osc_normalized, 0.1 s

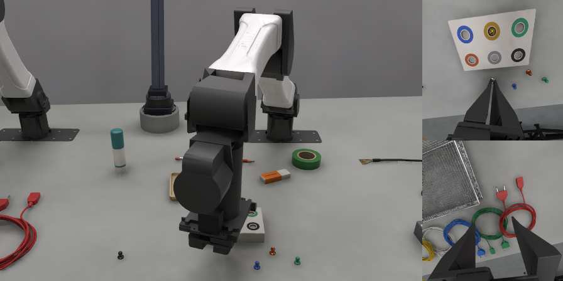R 398 -296 116, -7 3 -100, 2 100 3, 75. L 489 164 24, 5 -1 -100, 31 95 0, 6. Camera 1019 147 474, -89 -1 -45, -2 100 0

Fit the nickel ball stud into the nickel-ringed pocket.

[0.000, 0.000, 0.000, 0.000, 0.000, 0.000, -1.00, -0.015, 0.002, 0.075, -0.027, -0.066, -0.007, 0.92]
